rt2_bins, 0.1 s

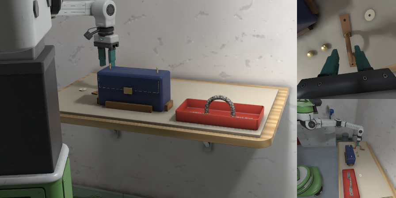R 901 -146 123, 0 0 -100, 64 77 0, 40. Base. Camera -962 -239 595, 95 -4 -32, -5 -100 -3

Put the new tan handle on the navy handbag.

0 133 125 132 128 128 128 146 128 128 128
